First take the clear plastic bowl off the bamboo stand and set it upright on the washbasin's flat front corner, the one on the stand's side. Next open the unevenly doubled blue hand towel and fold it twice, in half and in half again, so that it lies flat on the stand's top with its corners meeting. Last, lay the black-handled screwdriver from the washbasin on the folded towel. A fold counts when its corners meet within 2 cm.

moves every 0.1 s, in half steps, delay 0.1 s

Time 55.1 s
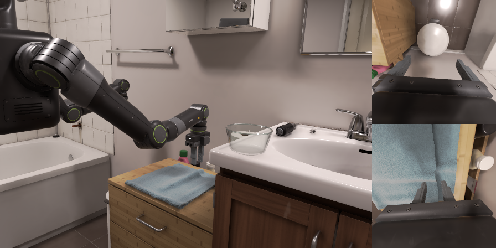C512 R513601530500600500564500577035e470556471 L417582607500600500423500564110e366554560

hold
hold
R497512498
R497526498
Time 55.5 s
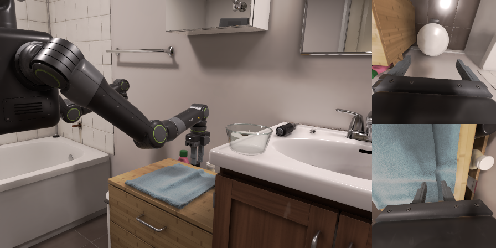C512 R513601530500600500564500577035e470556471 L416583607500600500423500564110e366554560

R495538496
R498540496
R498536496
R498530499
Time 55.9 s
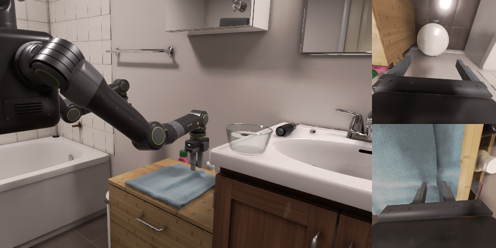C512 R513610530500600500564500577035e469557471 L416583607500600500423500564110e366554560

R498526499
R497522498
R497512498
hold
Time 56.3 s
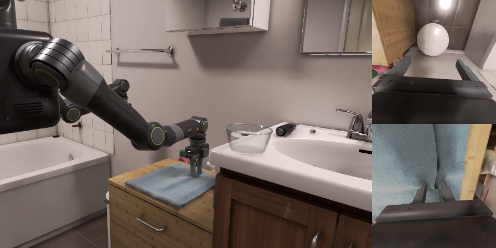C512 R513616530500600500564500577035e468558471 L416583607500600500423500564110e366554560

R498498499
R498498499501500498490
hold
hold
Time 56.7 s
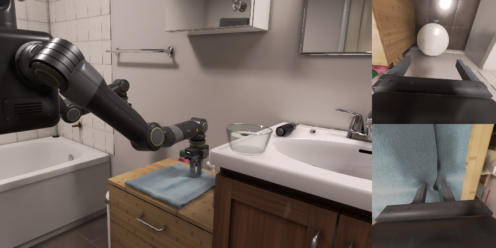C512 R513616530500600500564500577035e468558471 L416583607500600500423500564110e366554560

hold
hold
hold
R498498496500500500488
